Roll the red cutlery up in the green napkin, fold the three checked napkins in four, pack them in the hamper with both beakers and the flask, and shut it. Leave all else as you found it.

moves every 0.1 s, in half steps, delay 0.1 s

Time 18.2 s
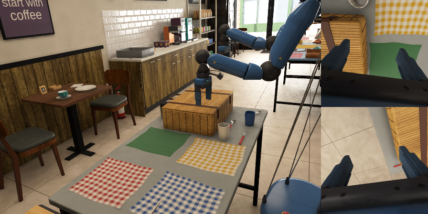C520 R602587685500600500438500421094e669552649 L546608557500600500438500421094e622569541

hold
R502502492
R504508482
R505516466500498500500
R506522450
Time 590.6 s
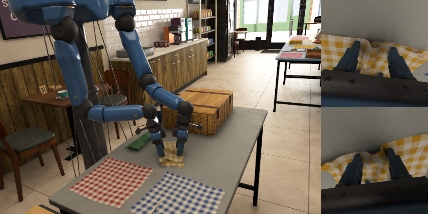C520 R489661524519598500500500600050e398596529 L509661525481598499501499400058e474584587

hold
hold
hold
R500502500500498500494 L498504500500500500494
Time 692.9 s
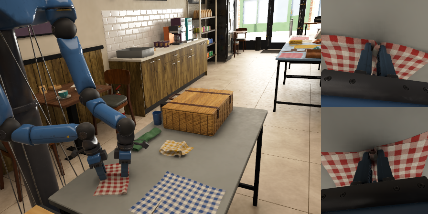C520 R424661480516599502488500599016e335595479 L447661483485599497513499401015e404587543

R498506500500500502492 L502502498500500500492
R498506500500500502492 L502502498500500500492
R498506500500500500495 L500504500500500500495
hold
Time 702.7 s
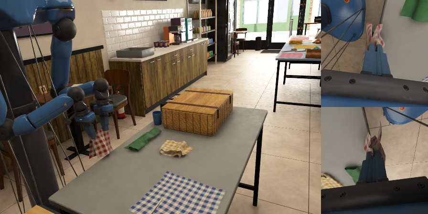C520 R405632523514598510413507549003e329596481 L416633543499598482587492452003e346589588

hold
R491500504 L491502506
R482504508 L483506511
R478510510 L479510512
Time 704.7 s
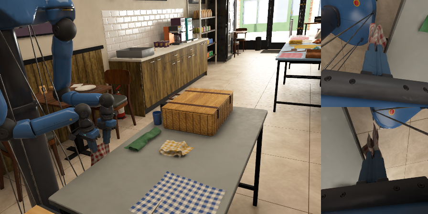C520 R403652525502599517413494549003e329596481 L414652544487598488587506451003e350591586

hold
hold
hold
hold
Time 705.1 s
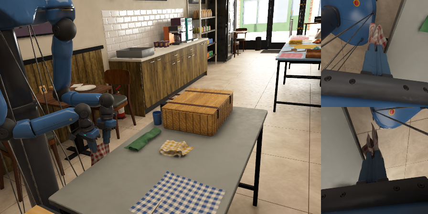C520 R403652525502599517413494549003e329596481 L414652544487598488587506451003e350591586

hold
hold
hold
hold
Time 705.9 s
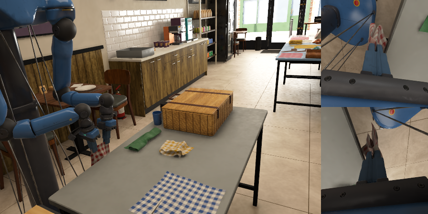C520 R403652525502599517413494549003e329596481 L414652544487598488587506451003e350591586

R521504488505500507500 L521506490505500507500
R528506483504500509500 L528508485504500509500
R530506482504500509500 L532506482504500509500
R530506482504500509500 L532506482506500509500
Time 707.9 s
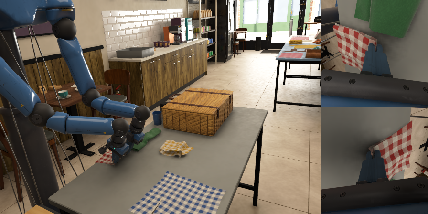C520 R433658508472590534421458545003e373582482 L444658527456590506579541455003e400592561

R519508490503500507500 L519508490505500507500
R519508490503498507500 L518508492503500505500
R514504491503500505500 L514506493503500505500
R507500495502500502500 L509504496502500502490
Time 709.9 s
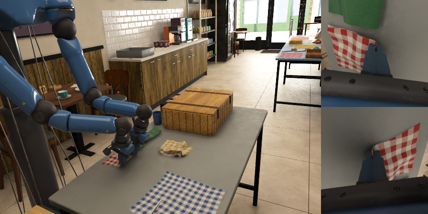C520 R442659503484595527416472547003e375581482 L453659523468595499584528453003e402592560

hold
hold
hold
B505500500
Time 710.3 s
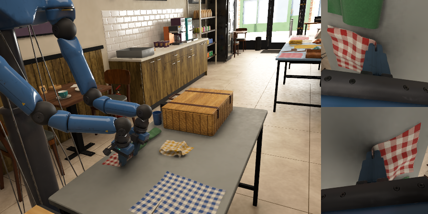C520 R442659503484595527416472547003e374581482 L453659523468595499584527453003e401592560

B513500500
B520500500
L507504497500500500500 B525500500
B527500500
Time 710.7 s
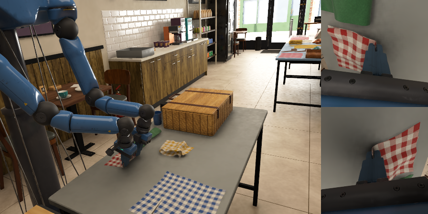C520 R447658500484595527416473547003e379581480 L458659520469595499584527453002e406592558

B525500500
B519500500
R494496501498500500500 B510500500
R493496503
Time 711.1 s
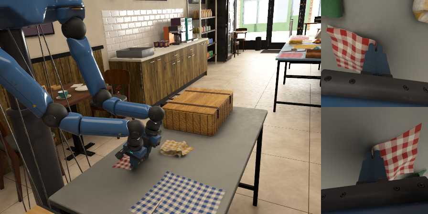C520 R457659494484595528416472547003e388581474 L468659514468595499584527453003e415592553

hold
L495498503
hold
hold
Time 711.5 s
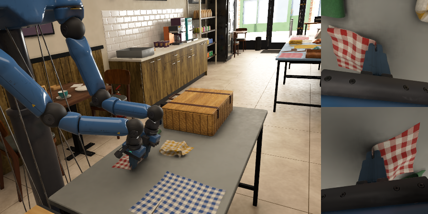C520 R455658495484595527416473547003e388581474 L466659515469595498584527453002e415592553

hold
hold
hold
hold
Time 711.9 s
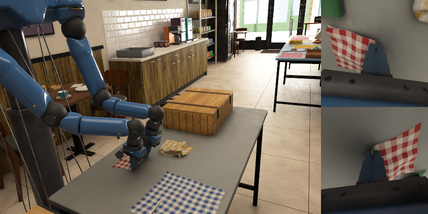C520 R456659495484595527416472547003e388581474 L467659515469595499584527453003e415592552

hold
L500500500
hold
R500498500 L500498500
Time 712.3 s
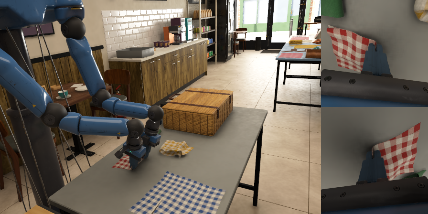C520 R456659495484595527416473547003e388581474 L467659515469595499584527453002e415592552

Re496516499 Le498514502
Re492530498 Le498526502
Re492536498 Le498532502
Re494536499 Le498534502
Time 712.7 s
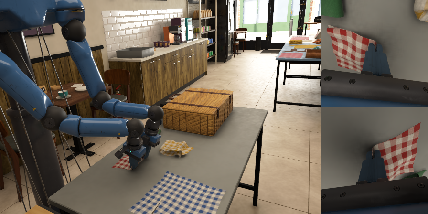C520 R456659495484595527416473547003e388585474 L467659515469595499584527453002e415595553

Re494538499 Le500536500
Re496538499 Le500534500
R500500500e496532499 Le502530500
Re498524500 L500500500e502524500
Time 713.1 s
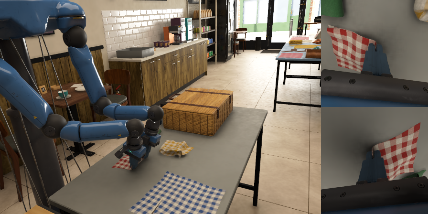C520 R456659495484595527416473547003e386593474 L467659515469595499584527453002e415602553

Le502516500
hold
hold
hold
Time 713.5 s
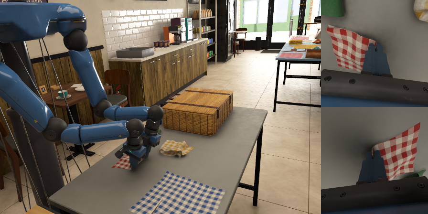C520 R456659495484595527416473547003e386597474 L467659515469595499584527453002e415606553

hold
R509500498 L510502500
R519500496 L521502498
R528502496 L527500498
R529502496 L527500498
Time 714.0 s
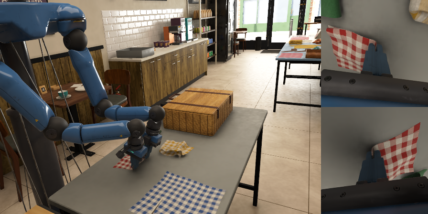C520 R458659495484595527416472547003e388595474 L469659514469595499584527453002e417605552

R527500498 L527500498
R525500497 L527500498
R525500497500500500500 L525502497500500500500
R525500497 L525502497
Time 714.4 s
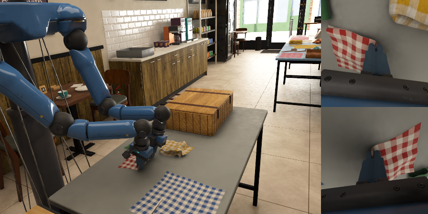C520 R464659494484595527416472547003e395591474 L475659514469595499584527453003e422603550

R525502497 L525502497
R525502497500500500500 L525502499500500500500
R523502499 L523502499
R523502499500500500500 L521502498502500500500
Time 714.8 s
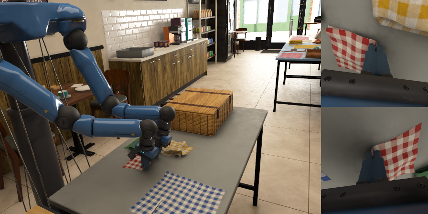C520 R470659493483595527416472547003e402584474 L481659513468595499584528453003e427601548

R521502498 L521502498
R517500497502500502500 L518504500
R509500498 L510502500500500500500
R504500499
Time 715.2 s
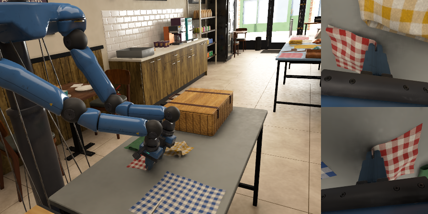C520 R474660493482594528417471547003e410576474 L485660513468595499584528453003e432598547

hold
hold
R496498501498500498510 L496498501500500500510
R493496505498500500517 L493496505500500500517
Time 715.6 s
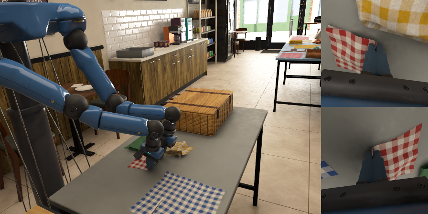C520 R475660493482594528417471547003e410576474 L485660513467595499584528453003e432598547

R489496506500500500500 L491496506
R491494502 L493496505
R503498497498500498500 L505496497500500498500
R518500492495500495500 L514498491501500496500
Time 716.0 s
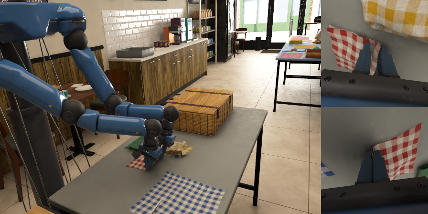C520 R473659494483595528416471547013e407580474 L484659514467595499584528453020e430599547

R527502487493500494500 L521502486499502494500
R528500483491498492503 L524502485499502494500
R527492477490498488500 L524498485499500494500
R524486472489500485505 L524492483498500491506
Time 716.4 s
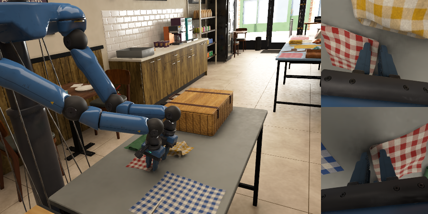C520 R479659490488597522415479547023e410576474 L489659511472596499584525452020e434597545

R515474466489500483500 L523482480495500487500
R509464459489500483505 L521472478493500486511
R503456447493500486500 L518462475493500486500
R499448436496500489505 L518452471493500486506
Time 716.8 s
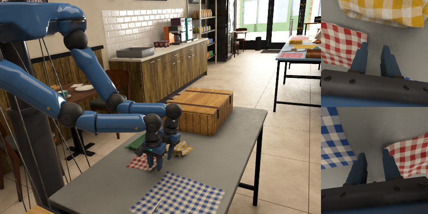C520 R482654484499599515413492549033e404583473 L493656507479598496586516452031e434597544

R498444424497500493500 L520442463494500491500
R499440418499500496504 L524434454493500492505
R500440414 L527430449495500495500
R498440414500500498505 L525428448495500497506
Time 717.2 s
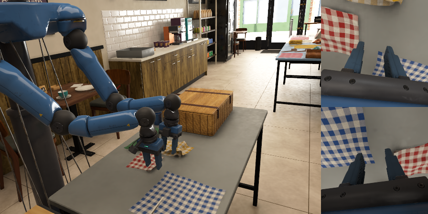C520 R482641467505599513413498549042e399587466 L498643499488599491587506451041e435595541

R498440414 L525426448493500494500
R500440414500500498506 L525426448495500495507
R506440415500500498500 L532432445497500497500
R514442415500500498508 L538438445497500497507
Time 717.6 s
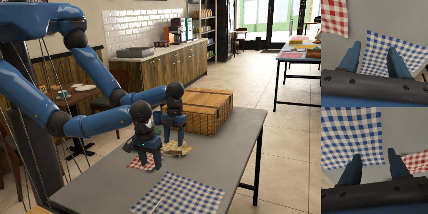C520 R481628448507599513413499549053e401584457 L504627487491599487587501451054e442588535

R524448417 L542450448
R533456423500500500505 L541460451498500500505
R532464437 L535468458
R527472450 L527474469
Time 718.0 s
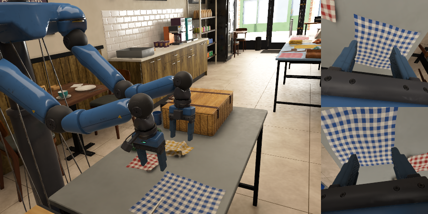C520 R486617430508599514413500549066e407574447 L513616475492599486587500451066e452575526

R518480465 L519480479
R510484480 L513486486
R504492491 L506494493
R501498496500500500503
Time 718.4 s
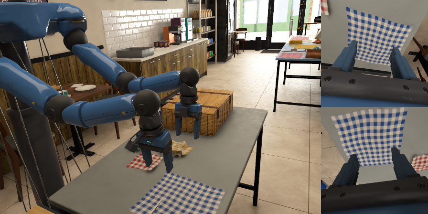C520 R491612421507599514413500549066e412564442 L517611470492599485587500451066e456566522

R500500500
hold
hold
hold
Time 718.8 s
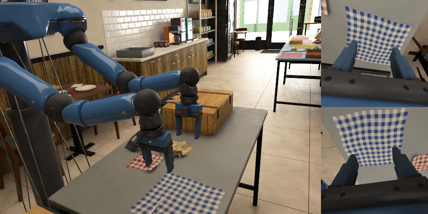C520 R491612421507599514413500549069e413563442 L518611469492599485587500451066e456565522

R500502500 L500502502
R500510500e498514502 L500510500e500514500
R500524500e498530502 L500524500e500528500
R500538500e498542502 L500538500e500540500
R500546500e498546502 L500546500e498544500
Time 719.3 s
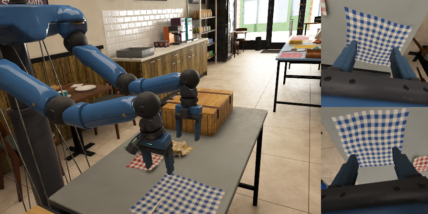C520 R491615421507599514413500549069e413567442 L517614469492599485587500451066e456568522

R500554500e498548502 L500554500e498546502
R500552500e498546502 L500552500e498546500
R498546500e498546502 L500546502e498544500
R498540500e498544502 L500540500e498544500
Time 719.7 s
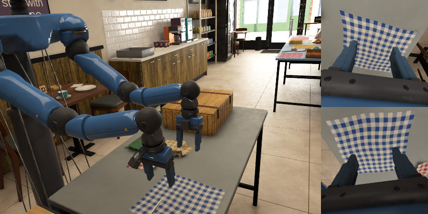C520 R491626421507599514413500549069e412577442 L518626469492599485587500451066e456579522

R500542502e500544502 L498542500e498544500
R500544502e500544502 L498542500e498544500
R500540500e500542500 L500540500e500542500
R500540500e500544500 L500540500e500542500
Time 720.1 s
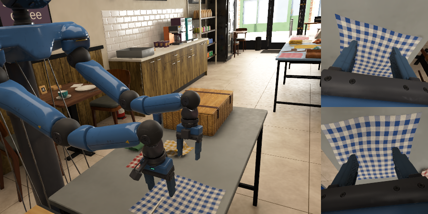C520 R491637421507599514413500549069e412589442 L518637469492599485587500451066e456591522

R500542500e498544500 L500542500e500544500
R500542500e500546500 L500540500e500544500
R500532500e500542500 L500532502e500542500
R500518500e500530500 L500518502e500528500
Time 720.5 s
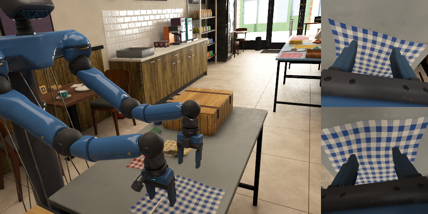C520 R491647421507599514413500549069e412599442 L518646469492599485587500451066e456600522

hold
hold
L498500500
hold
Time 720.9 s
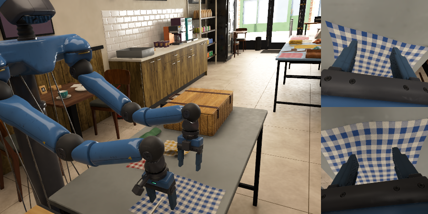C520 R491648421508599514413500549069e413600442 L518647469492599485587500451066e456602522

R500500500
R498502498 L500504498
R495510493500502500500 L502510492
R493518486500506500500 L503518484500502500500
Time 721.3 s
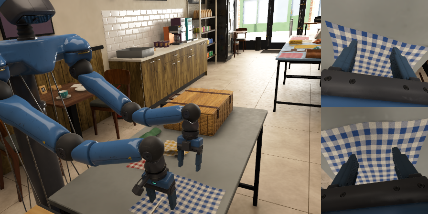C520 R491648421507599514413500549069e413600442 L518648469492599485587500451066e456602522

R488528477500508500500 L505528475500504498500
R489534473500508500500 L506536471500504498500
R492536480500506500500 L505536475500504500500
R495534487500504500500 L505532485
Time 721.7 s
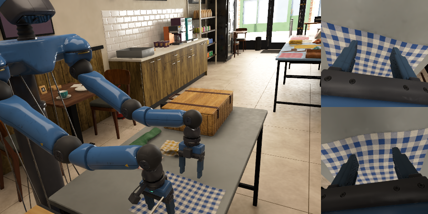C520 R489655416508599513416500554069e411602440 L519655464492599486586500449066e459593518

R497528495 L501526494
R498516500 L500518500
R500506502 L500510500
L500502500
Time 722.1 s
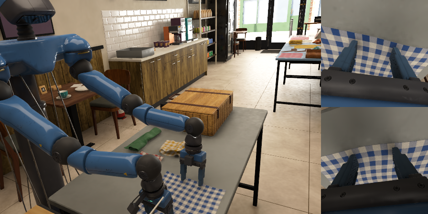C520 R488660415508599513416499555069e410602439 L519660462492599486585500448066e460590517

hold
hold
R498502500 L500502502
R498506500 L502506502
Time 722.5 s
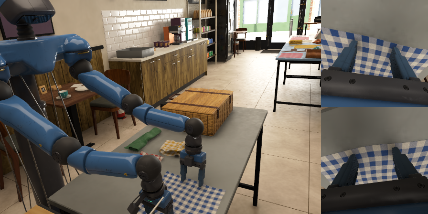C520 R488660415508599513416500555069e410602439 L519660462492599486586499448066e460590517

R498508498 L502506502
L502504502
R498504500500500500497
hold
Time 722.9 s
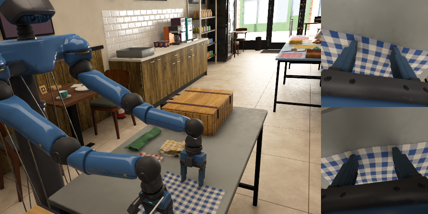C520 R488661414509599513416500555069e410602439 L520661463492599485586499448066e460589516

hold
hold
hold
R500504500500500500495 L500504500500500500495
hold
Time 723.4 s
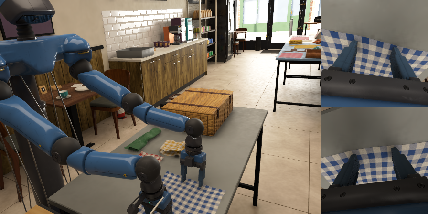C520 R488661414509599513416500555066e410602439 L520661463492599486586500448066e460589516

hold
hold
hold
hold
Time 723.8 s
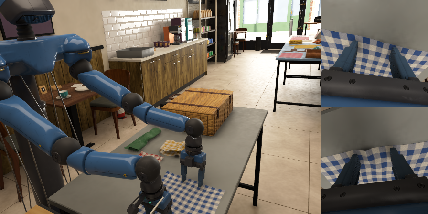C520 R488661414509599513416500555061e410602439 L519661463492599486586500448061e460589516

hold
hold
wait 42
R500504500500500500493 L502504500500500500493
hold
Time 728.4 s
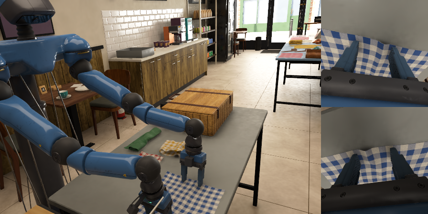C520 R488661414509599513416500555061e410602439 L519661463492599486586500448061e460589516

hold
R500504500500500500504
R500504500500500500506 L500504500500500498497
hold
